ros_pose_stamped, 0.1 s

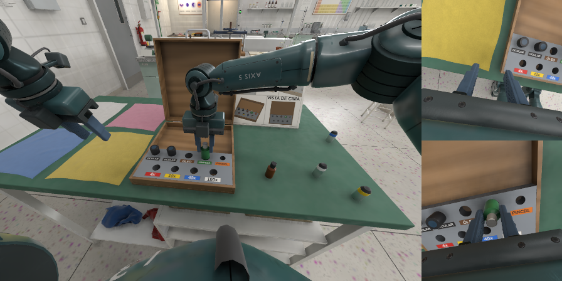R 441 58 872, 0 0 -100, 1 -100 0, 28. L 354 315 974, 30 1 -96, 0 -100 -1, 45. Base. Head 6 40. Camera 114 8 1181, 76 8 -64, 10 -100 0
right_pose: {position: {x: 0.4405, y: 0.0584, z: 0.8721}, orientation: {x: 1.000, y: 0.005, z: 0.001, w: 0.001}}
right_gripper: {position: 0.0280}
left_pose: {position: {x: 0.3535, y: 0.3154, z: 0.9741}, orientation: {x: -0.989, y: 0.002, z: -0.149, w: 0.004}}
left_gripper: {position: 0.0452}
base: {forward: 0.0000, left: 0.0000, turn_left: 0.000}
head: {pan: 0.098, tilt: 0.700}

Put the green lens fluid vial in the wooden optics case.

right_pose: {position: {x: 0.4398, y: 0.0584, z: 0.8682}, orientation: {x: 1.000, y: 0.006, z: 0.000, w: 0.001}}
right_gripper: {position: 0.0243}
base: {forward: 0.0000, left: -0.0002, turn_left: 0.000}
